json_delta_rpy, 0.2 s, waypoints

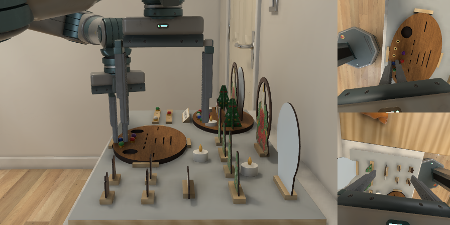R 496 -447 176, 0 0 -100, -91 42 1, 128. L 502 -137 46, 0 0 -100, 98 -17 0, 13. Camera 247 -1041 343, 39 89 -24, 92 -40 -2

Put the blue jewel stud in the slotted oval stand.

{"right": {"position": {"x": 0.0, "y": 0.0, "z": -0.1}}, "left": {"position": {"x": 0.1, "y": 0.5, "z": -4.3}, "rotation": {"roll": -0.1, "pitch": -0.1, "yaw": 0.1}, "grip": 0.00}}
